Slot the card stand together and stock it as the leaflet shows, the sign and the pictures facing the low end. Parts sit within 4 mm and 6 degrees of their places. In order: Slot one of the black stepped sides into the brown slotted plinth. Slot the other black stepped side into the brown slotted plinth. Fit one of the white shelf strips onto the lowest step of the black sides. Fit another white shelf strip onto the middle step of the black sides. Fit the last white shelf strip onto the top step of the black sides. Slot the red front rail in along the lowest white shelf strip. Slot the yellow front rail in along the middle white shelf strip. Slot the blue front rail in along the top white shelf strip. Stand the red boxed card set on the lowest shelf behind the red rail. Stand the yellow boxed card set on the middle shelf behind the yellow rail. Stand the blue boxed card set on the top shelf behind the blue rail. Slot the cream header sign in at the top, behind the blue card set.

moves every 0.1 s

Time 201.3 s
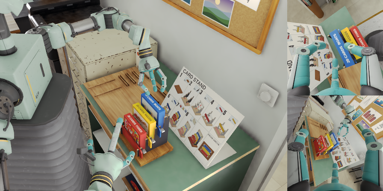C540 R479665386511511599596474492142t500418647i571541647m429541647e408687322 L515682474526583451413498451052t500534647i530483646m470483646e460637561

L492490554501499498500t500495500i496502500m504502500
L490492565501498498500t500493498i491505498m508505498
L489496571501498498500t500497500i498501500m502501500
L489498574501498498500t500497500i497502500m503502500
L489500574502498498500t500499500i497501500m502501500
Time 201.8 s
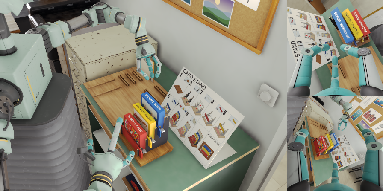C540 R478665387511511599596474492142t500418647i571541647m429541647e408687322 L512679499529583452414501449035t500525646i523487646m477487646e446638577

L489501574502498498500t500489495i484509493m515509493
L489503574502498498500t500498500i498501500m502501500
L489504574502498498500t500492497i491505496m509505496
L489505574502498498500t500506503i507496504m493496504
L489506574502498498500m495497503
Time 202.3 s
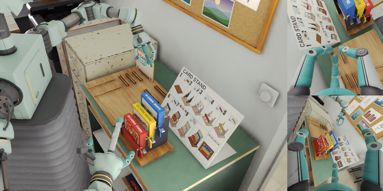C540 R479665387511511599596474492142t500418647i571541647m429541647e408687322 L509681529533583455416505447017t500518644i514492643m486492643e427641589

L489508574502498498500
L490509573502498498500t500502501
L490510573502498498500
L490511573502497498500
L491512572
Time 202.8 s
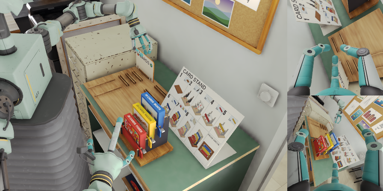C540 R479665387511512599596474492142t500418647i571541647m429541647e408687322 L505685559537583458417508444031t500524647i520489647m480488647e414642594

L491513572502498498500
L491516571502498498500
L491518571502498498500e497502502
L492522570502497498500e504502499
L494525567502497497500
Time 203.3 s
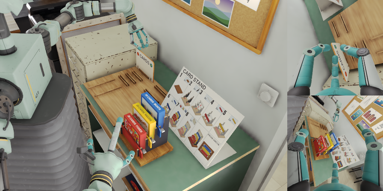C540 R479665387511512599596474492142t500418647i571541647m429541647e408687322 L502692588540583461419511442031t500524647i520489647m480488647e410643595

L496530558
L498533547502498498500
L501531530
L502525516
L501515506
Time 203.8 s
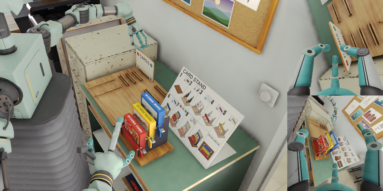C540 R479665387511512599596474492142t500418647i571541647m429541647e408687322 L502705607543582463421514441031t500524647i520489647m480488647e417647593

L500507501
hold
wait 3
L499498499
hold
hold
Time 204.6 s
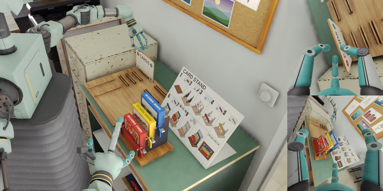C540 R479665387511512599596474492142t500418647i571541647m429541647e408687322 L503707607543583463421515440031t500524647i520489647m480488647e418648592

hold
hold
L498497497
hold
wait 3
L501507497
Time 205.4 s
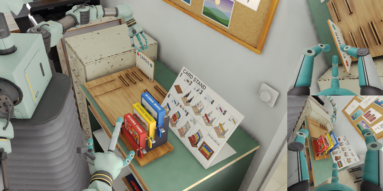C540 R479665387511512599596474493142t500418647i571541647m429541647e408687322 L503707607543583463421515440031t500524647i520489647m480488647e417648593

L503517494
L506527492
L507531491
L504530491
L500525490
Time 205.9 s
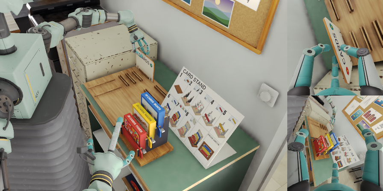C540 R479665387511512599596474492142t500418647i571541647m429541647e408687322 L505717604543583463421514441031t500524647i520489647m480488647e420652591

L498515493
L498507495
hold
hold
hold
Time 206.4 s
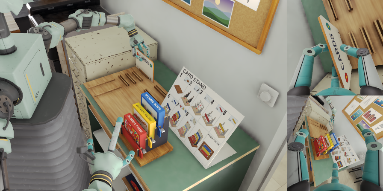C540 R479665387511512599596474492142t500418647i571541647m429541647e408687322 L505721602543583463421515440031t500524647i520489647m480488647e420654591

hold
hold
Lt500490500i495503500m505503500
Lt500488500
Lt500487499
Lt500485496
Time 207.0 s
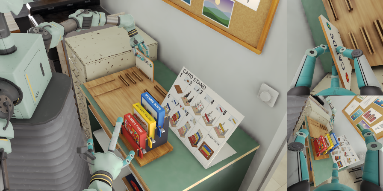C540 R479665387511512599596474492142t500418647i571541647m429541647e408687322 L505721602543583463421515440016t500511646i516491647m484490647e420654591

Lt500488496
Lt500484493m502502500
Lt500482491i499503499m503505499
Lt500483490i498506498m504508498
Li498511497m505512496
Li497515496m505515495
Li496516496m506517494
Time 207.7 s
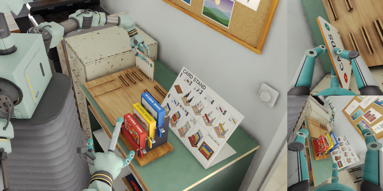C540 R479665387511512599596474493142t500418647i571541647m429541647e408687322 L505721602543583463421514441013t500505645i515488647m485488647e420654591

hold
hold
L499491499
L498484499
L499472498
L498462496
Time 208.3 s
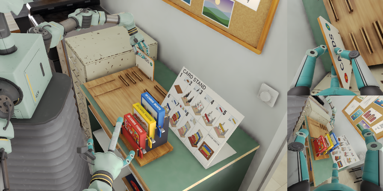C540 R479665387511512599596474493142t500418647i571541647m429541647e408687322 L505718602543583463421515441012t500506646i515490648m485490647e419652592

L500450487
L501442476
L503440462
L504443452
Re502500500 L505449444e493485502
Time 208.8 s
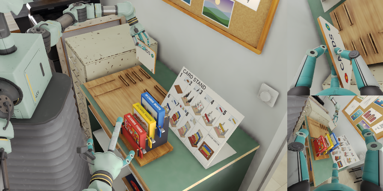C540 R479665387511512599596474493142t500418647i571541647m429541647e408687322 L506696592543583464421515440012t500506646i515490648m485490647e413645594

L505455439e499487501
Re503503502 L506461435
L506465432
L506469430
L506470430
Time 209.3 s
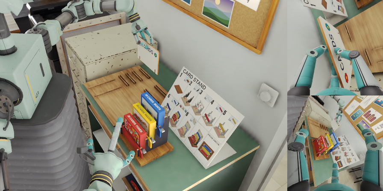C540 R479665387511512599596474492142t500418647i571541647m429541647e408687323 L509681567543583464421515440012t500506646i515490648m485490647e414641594

L507472429500500499500
L507474428
L507477428e533487486
L507479428
L507481427
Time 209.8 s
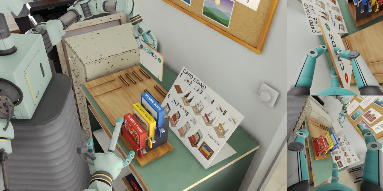C540 R479665387511512599596474493142t500418647i571541647m429541647e408688323 L512672538543583464421515440012t500506646i515490648m485490647e425637590

L507482427
L506484426
L506485426
L506487426
L507489426
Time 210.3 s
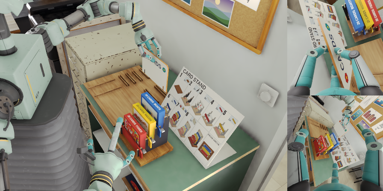C540 R479665387511512599596474492142t500418647i571541647m429541647e408688323 L516666508543583464421515440012t500506646i515490648m485490647e442631579

L507492426500500499500
L507494427
L506499432
L505505441
L503511459
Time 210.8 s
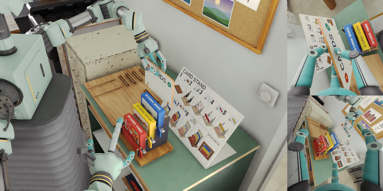C540 R479665386511511599596474492142t500418647i571541647m429541647e408688323 L519665479544583464421516440012t500506646i515490648m485490647e459626561

L501514478
L499511492
hold
hold
hold
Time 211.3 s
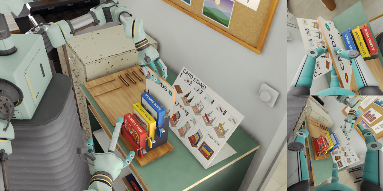C540 R479665387511511599596474493142t500418647i571541647m429541647e408688322 L519669473544582464421516440012t500506646i515490648m485490647e462627557

hold
hold
hold
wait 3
L499499502
L499499503
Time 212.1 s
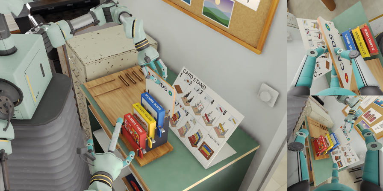C540 R479665386511511599596474492142t500418647i571541647m429541647e408688322 L519669473544582464421516440012t500506646i515490648m485490647e462627557

hold
hold
hold
L497500501499501501500
L496502501497502501500
L495503500497502501500
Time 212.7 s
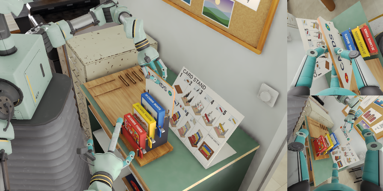C540 R479665386511511599596474492142t500418647i571541647m429541647e408688322 L519669473543582463421515441012t500506646i515490648m485490647e462628557

L494504500
L495506500
L497508500
L498512500
L498514501
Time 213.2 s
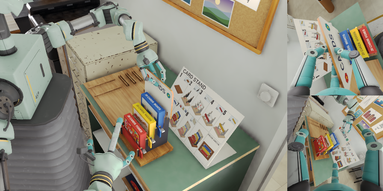C540 R479665386511511599596474492142t500418647i571541647m429541647e408688322 L518673473542582461420514441012t500506646i515490648m485490647e461631558

L498514501
L499511502
L499508501
L499506501
L498505501
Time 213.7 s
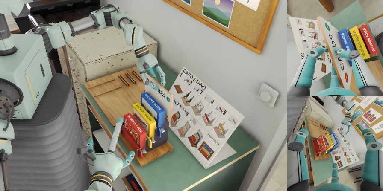C540 R479665386511511599596474492142t500418647i571541647m429541647e408688322 L518678473542582461420514441012t500506646i515490648m485490647e461634559

L498505501
L498504501
hold
hold
hold
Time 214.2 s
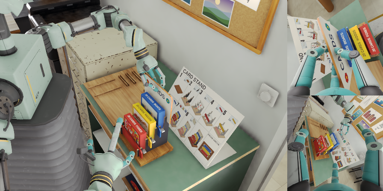C540 R479665386511511599596474492142t500418647i571541647m429541647e408688322 L518680473542582461420513442012t500506646i515490648m485490647e462635559

hold
L499501501
L499503501
L499505501
L499505501
L499505501
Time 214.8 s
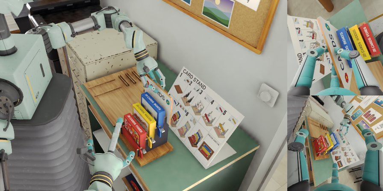C540 R479665386511511599596474492142t500418647i571541647m429541647e408688322 L518682473542582461420513441012t500506646i515490648m485490647e462636559

L498506501
L498505501
L498504501
hold
hold
L499500501
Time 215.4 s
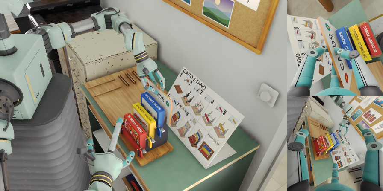C540 R479665386511511599596474492142t500418647i571541647m429541647e408688322 L518684473542582461420514441012t500506646i515490648m485490647e462637559

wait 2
Lt500491495i500501499m500501499
Lt500500501i499500500m500500501
Lt500502500i501500500m499500500
L500500502t500503500i503500500m497500500
L501500503t500504499i504500499m496499499
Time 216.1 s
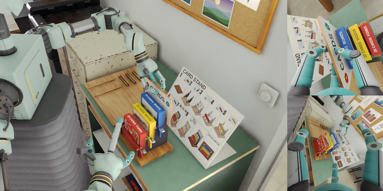C540 R479665386511511599596474492142t500418647i571541647m429541647e408688323 L518684473542582461420513442017t500509646i517488648m483488648e462638559

L502499503t500512499i507498499m492497499
Lt500517500i507497499m492497499
Lt500512501i504499500m496499500
Li499501500m501502500
L499498501
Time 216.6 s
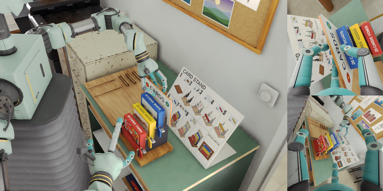C540 R479665386511511599596474492142t500418647i571541647m429541647e408688323 L519684473542582461420513442035t500524646i522487647m477487647e462638559

Li498502500
hold
hold
hold
L499492501t500508500i507496500m493496500
L498485501t500517500i514492500m486491500
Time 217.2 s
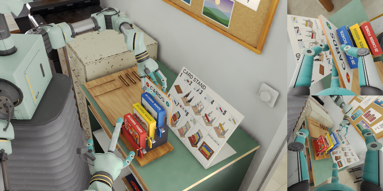C540 R479665386511511599596474492142t500418647i571541647m429541647e408688323 L519684473542582461420513442035t500526647i522487647m478488647e462638559

L499474501t500524500i521488500m479488500
L497466502t500526500i524486500m476486500
L488457506
L475455511
L459462518
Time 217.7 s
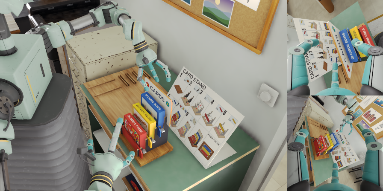C540 R479665386511511599596474492142t500418647i571541647m429541647e408688323 L516670475542582461420514441097t500557647i549472647m451472647e460629561

L447473523
L439485527
L437493528
L441498526
L448500523
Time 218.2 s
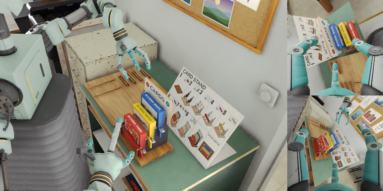C540 R478665387511511599596474492142t500418647i571541647m429541647e408688323 L494663485543581461420514441099t500557647i550471647m450471647e446624574

L460500518
L471500513
L483500507
hold
L496499501
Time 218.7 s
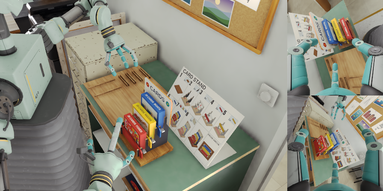C540 R479665387511511599596474492142t500418647i571541647m429541647e408688323 L483664490543582461420514441099t500557647i550471647m450471647e439624580

hold
hold
hold
hold
hold
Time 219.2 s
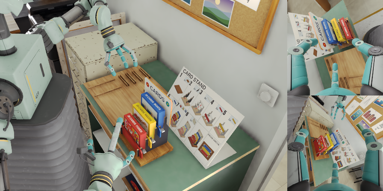C540 R479665387511511599596474492142t500418647i571541647m429541647e408688323 L482664490542582461420514441099t500557647i550471647m450471647e439624580

hold
hold
